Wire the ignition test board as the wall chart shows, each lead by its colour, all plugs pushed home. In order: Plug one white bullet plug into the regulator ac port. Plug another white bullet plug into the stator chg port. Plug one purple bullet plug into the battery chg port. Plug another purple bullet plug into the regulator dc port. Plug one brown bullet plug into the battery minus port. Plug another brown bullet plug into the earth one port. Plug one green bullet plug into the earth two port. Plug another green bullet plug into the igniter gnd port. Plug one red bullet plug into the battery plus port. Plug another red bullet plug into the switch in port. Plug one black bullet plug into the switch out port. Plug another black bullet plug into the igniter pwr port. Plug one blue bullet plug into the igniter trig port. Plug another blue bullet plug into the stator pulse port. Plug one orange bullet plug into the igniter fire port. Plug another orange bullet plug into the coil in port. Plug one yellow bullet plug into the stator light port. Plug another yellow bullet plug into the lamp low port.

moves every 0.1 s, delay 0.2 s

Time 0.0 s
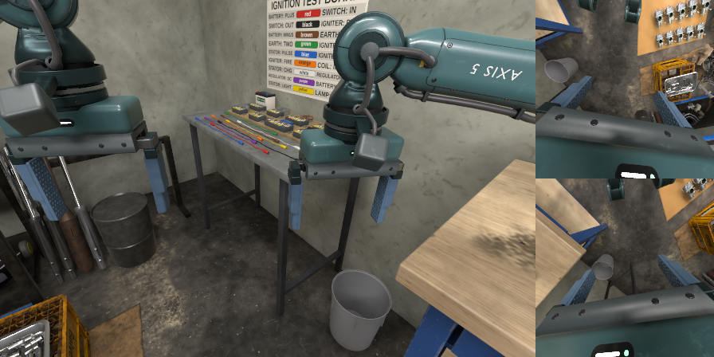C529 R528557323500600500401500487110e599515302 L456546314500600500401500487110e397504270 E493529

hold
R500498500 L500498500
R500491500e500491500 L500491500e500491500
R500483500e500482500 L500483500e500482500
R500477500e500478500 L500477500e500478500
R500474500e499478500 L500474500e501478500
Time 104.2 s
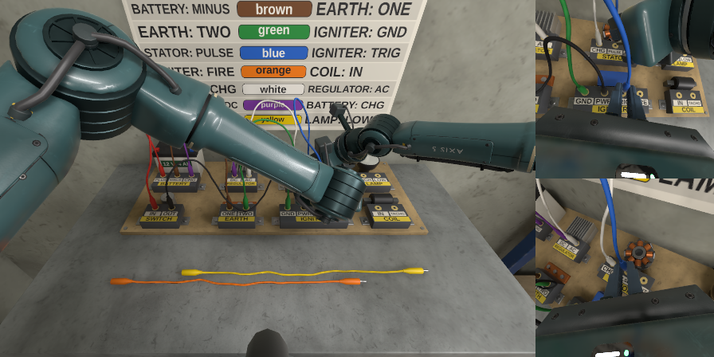C540 R529598383454570554576500565010e604538301 L533598354510570571599500486010e464519308 E500540

L500500500
hold
hold
hold
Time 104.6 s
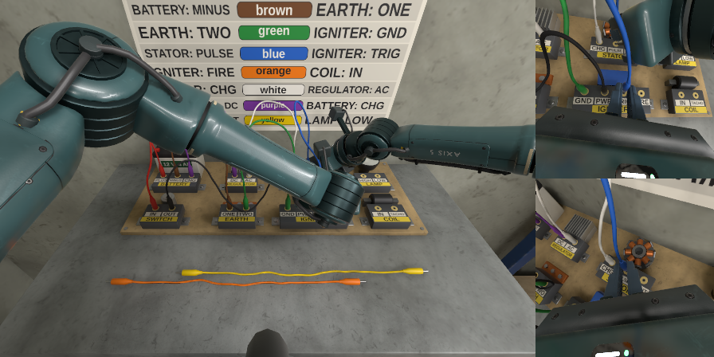C540 R529600383454570554576500565010e604539301 L533599355510570571599500486010e464522309 E500540

hold
hold
R501502500 L501501499
R501504500 L502503499
R500507500 L502506499
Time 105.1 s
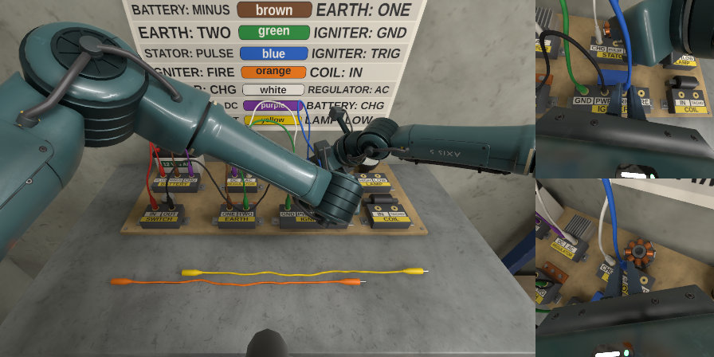C540 R529599383454570554576500565010e604539301 L533599355510570571599500486010e464522309 E500540

R500509500 L501508500e499509502
L500505500e498508502
R500503500 L500502500e498503501
Le499503501
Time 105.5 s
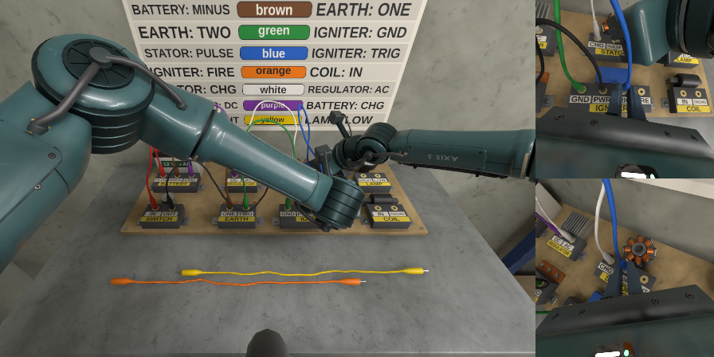C540 R529602383454570554576500565010e604540301 L534601354510570571599500486010e465524309 E500540

hold
hold
R500508500499500500500 L500508500499500500500
R500514500498500499500 L500514500498500500500
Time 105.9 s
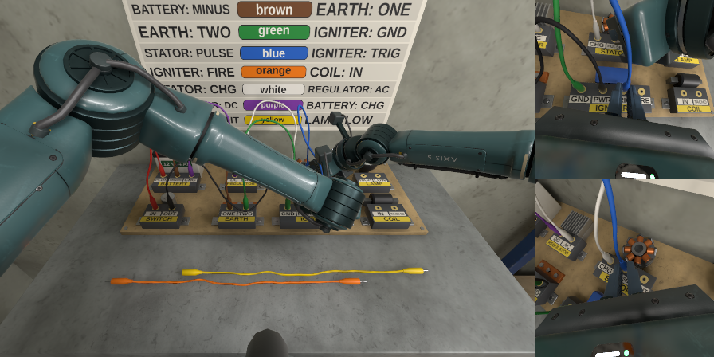C540 R529602383454570555576500565010e604540301 L534602354510570571599500486010e464525310 E500540

R500517500e494503504 L500517500
R500519500498500498500 L500519500497501501500
R501518500 L501517500e499513502
hold
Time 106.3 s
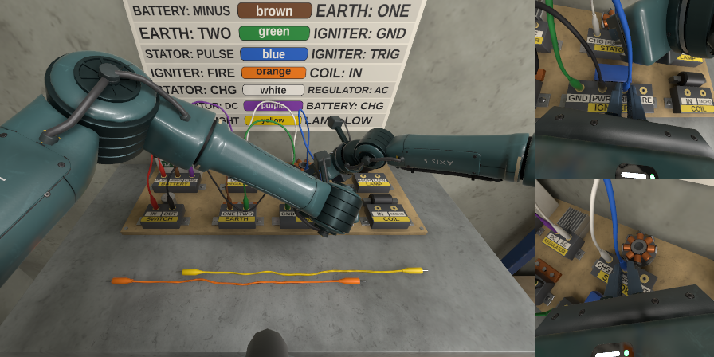C540 R529605384454570555576499565010e603541303 L534604355510569572599500486010e465528311 E500540

hold
hold
R500513500 L500512500496500500500
R500509500497499499500 L500508500
R500504500498500500500 L500503500497500500500
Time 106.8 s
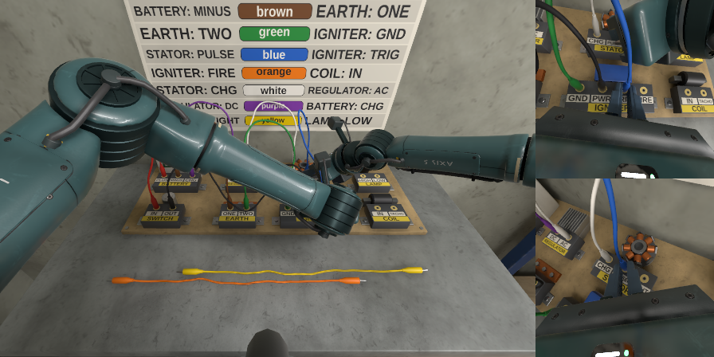C540 R530605384454569555576499565010e603541303 L534604356510569572599500486010e464529312 E500540

R500500500499500500500 L500499500499500500500
R500499500
hold
hold
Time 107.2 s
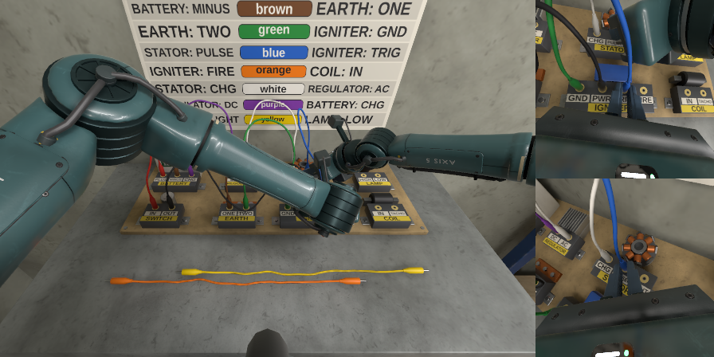C540 R529604383453570554576500565010e603541301 L534604354510570571599500486010e463528310 E500540

hold
hold
hold
R500498500
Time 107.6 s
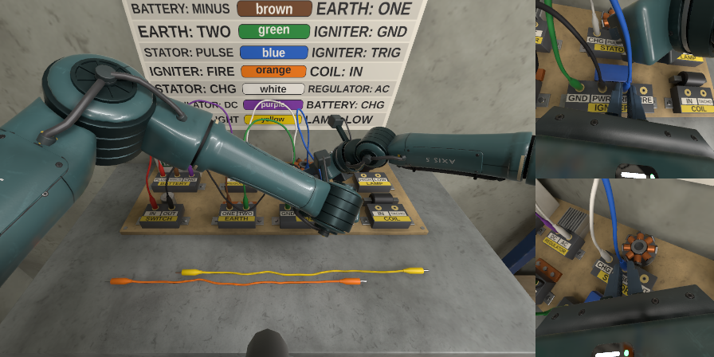C540 R529604383454570554576500565010e603541301 L534604354510570571599500486010e463528310 E500540

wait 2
R500498500500500500510 L500499499500500500510
R500498500500500500507 L500499499500500500507
L500499499
R501502499
R503497496 L500496497
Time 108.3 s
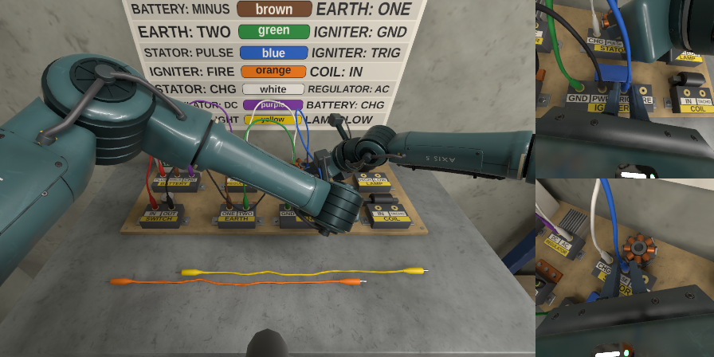C540 R529603383454570554576500565017e603540302 L534604354510570571599500486017e463528310 E500540

R507487492 L499487490
R510473488500500499500 L496473484500501501500
R511460484499499498500 L493461481498502502500e488467494
R510452484498498496500 L490453484497503504500
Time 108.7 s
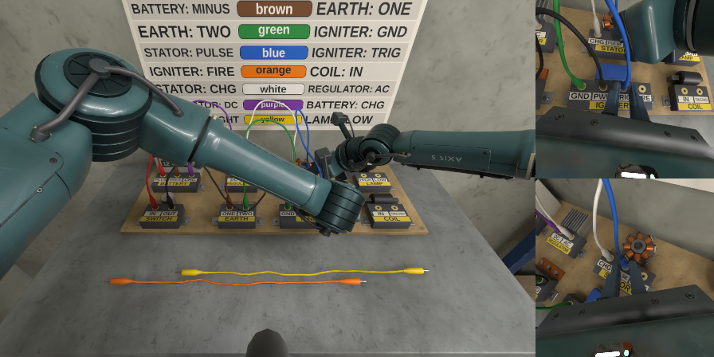C540 R531601381454570554576500565017e605539300 L534601352510570571599500486017e463526310 E500540

R506450487497497493500 L488450489495505506500
R503449490496496491500e498469495 L486449494494506508500
R502450490495496491500 L483449495493506508500
R503454486495495490500 L478454494492507509500
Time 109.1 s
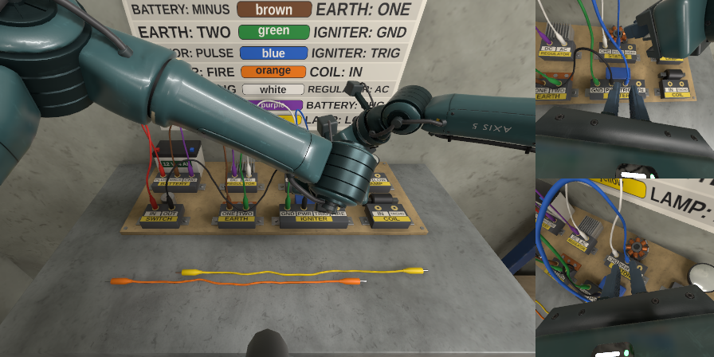C540 R535584376456573552575498567017e611529295 L530584346510573568598504482017e455511307 E500540

R503462480494494488500 L472463491491509511500
R503471477493494486500 L466471489490510512500
R503479475493494486500 L463479488490510512500
R504485473494494486500 L462486488490510512500
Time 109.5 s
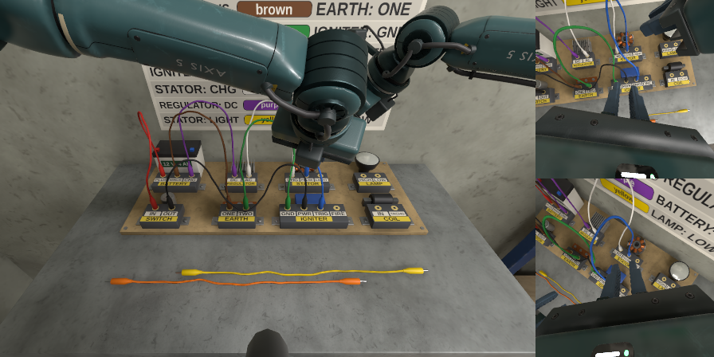C540 R536561368466584542568491573017e609517293 L520562342506582556594515468017e444501302 E500540

R505490472494494486500 L461490488490510513500
R504493472493494486500 L460493487490510513500
R504495472493494486500 L459496487489510513500
R504497471493493486500e492485497 L458497487489510513500
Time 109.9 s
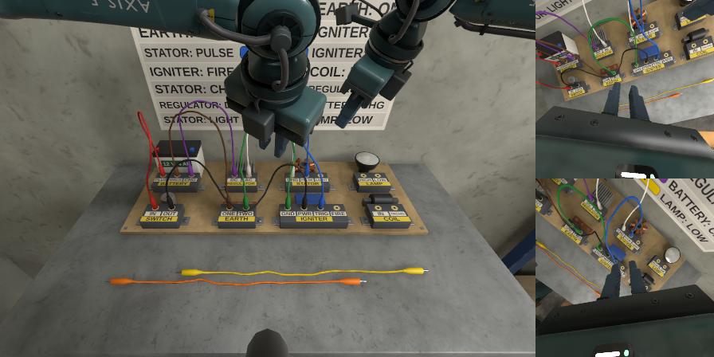C540 R538554358480592533559485579017e606509292 L505555337499590544585524453017e431498298 E500540

R505499471493493487500 L459498487490510512500
R505500471493494487500 L459500487490509512500
R504502472494494486500 L459502487489509513500e481501491
R504504473494494486500 L460505488489510513500e482501491
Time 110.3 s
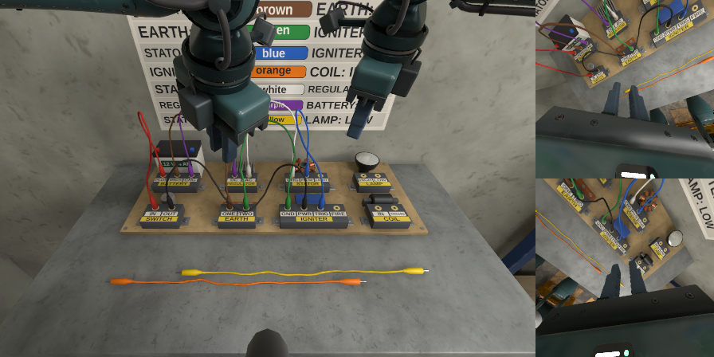C540 R540553344499598521546482587017e603504290 L485553330486595529569530434017e420499295 E500540

R504506474493494486500 L461507487490510512500
R504510475493494486500 L462510488490510512500
R504514476493494486500 L463514489489510513500e488501493
R503518478493494487500 L466518489489510513500e491497492
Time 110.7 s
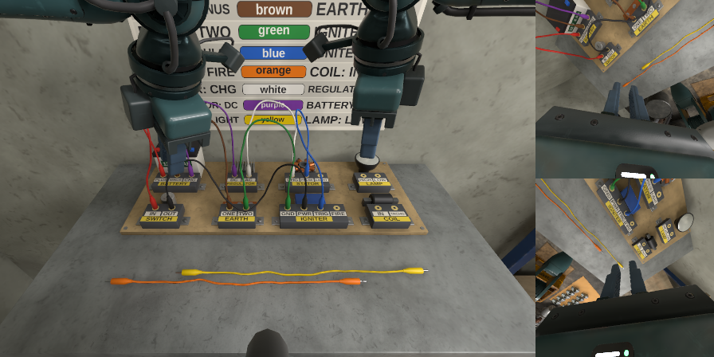C540 R542554333516598513535482592017e599500291 L469554325474595518555530422017e411500291 E500540

R503522480493493487500 L468521489490510512500e492503496
R502528482493493486500 L470527491490510512500
R502535485494494486500e477507516 L472535492490510512500
R502542489494494487500e474512519 L475541493490509512500
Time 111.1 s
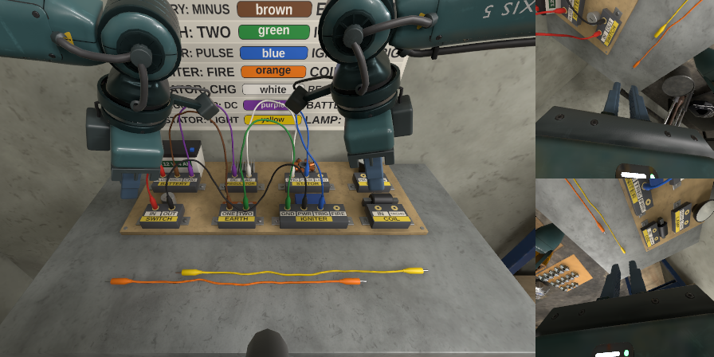C540 R544562322538592505521486597017e593499294 L452562319456590507534524409017e406501289 E500540

R501547491494494487500e471520522 L479546493490509511500
R500550492494494488500e468525522 L481549494490510511500
R500550493494494488500 L481550494491510511500
R500544494495495489500 L484543495492508510500
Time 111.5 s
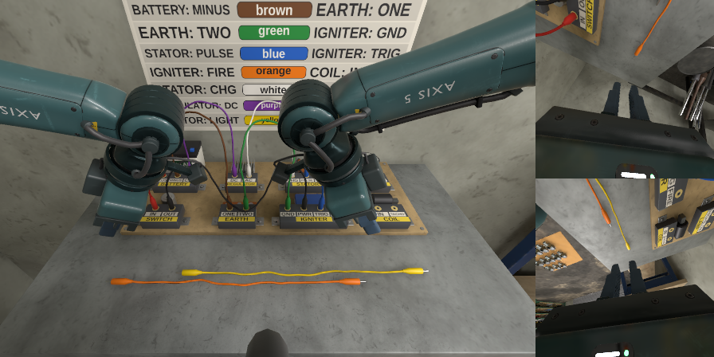C540 R544580316556582502509492599017e581505302 L441580316442581501517513402017e406509293 E500540

R500533495496496492500 L488533496494506507500
R500520496498498495500 L493520498496504504500
R500508498 L497508499
R500502500
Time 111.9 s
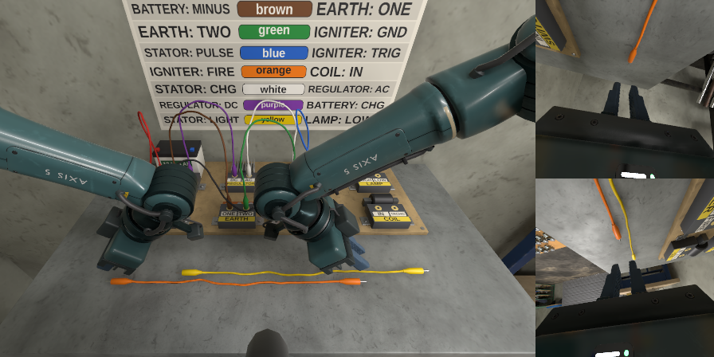C540 R545598314568573500501498600017e568517309 L434597314431572499504503400017e410520300 E500540

hold
hold
hold
R500513500 L500513500
R499526500 L500526500
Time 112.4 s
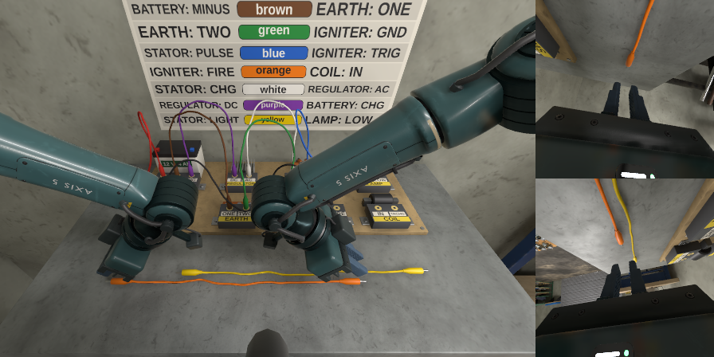C540 R545601313571571500500499600017e567519310 L433601313429571499502501400017e410521301 E500540

R499527500 L500527500
R500520500 L500520500
R500515500 L501515499e505507504
R500512500 L501512500e504505503
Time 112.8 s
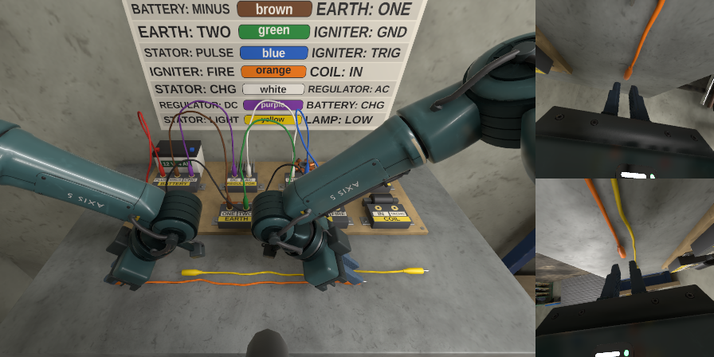C540 R544608313571571500500500600017e565524312 L433608313429571499502501400017e412526303 E500540

R500507500 L500506500e503503502
hold
L500500500
R500500500500499500483 L500501500500500500483
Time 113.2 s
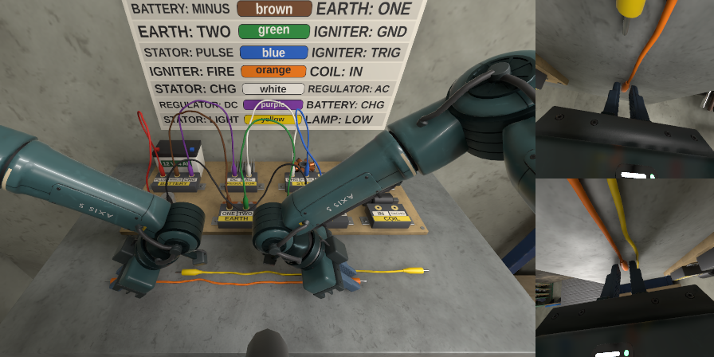C540 R544615313570571500500499600017e564528313 L433614313429570499502501400017e414529304 E500540

hold
hold
hold
hold
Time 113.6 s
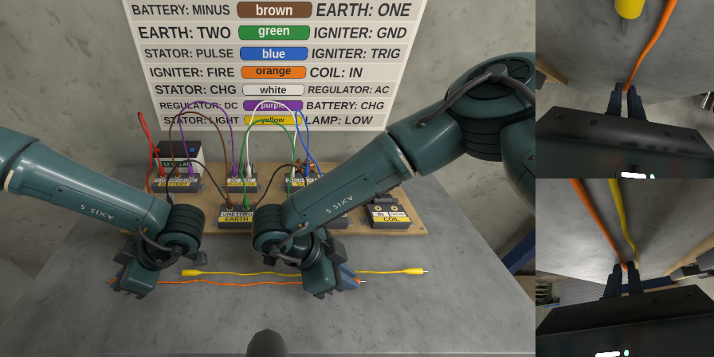C540 R544615313570571501500499600012e563528313 L433615313429570499502501400011e414529305 E500540

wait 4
R500501500
hold
hold
R501492501500501502500 L503489502502499498500
R502482503501502505500 L506476503504497496500
R502471504503503508500 L509462504506494493500
R502463504504504510500 L512452505507492492500
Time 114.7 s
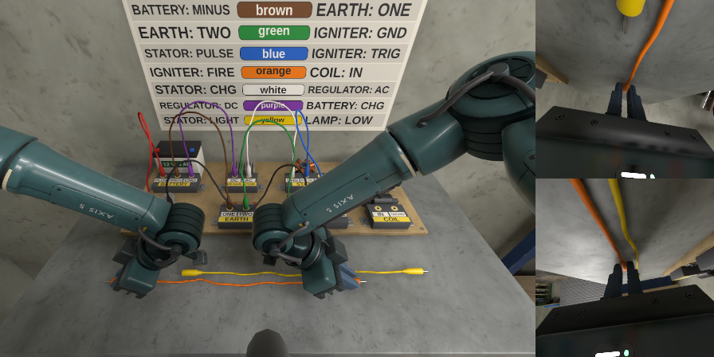C540 R544615313570571501500499600010e564527312 L433615313429571499502501400010e413528304 E500540

R503460505504504511500 L513448506507492491500
R503460506504504511500e532471482 L513448506508492491500
R503460506504505511500e531474480 L514448507508492491500
R504461507504505511500e532479479 L517449508509491490500
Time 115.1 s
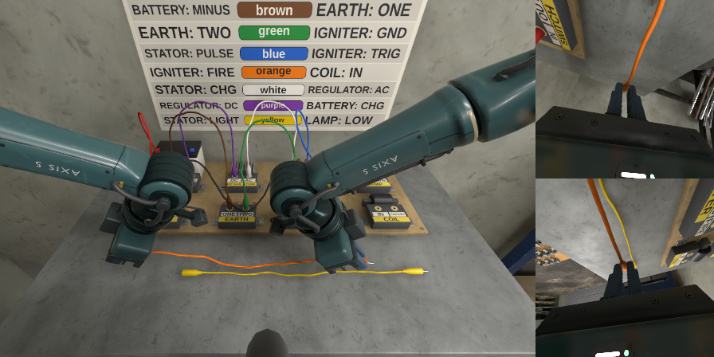C540 R546599315558581501505494600010e577516308 L438594316439579501513511402010e407517297 E500540

R506464509504504512500 L524453510509490490500
R507467511505504513500 L530458512510490489500e509479494
R508472513505505514500 L536464514510490488500e515481498
R508477514505506514500 L541470514510490488500
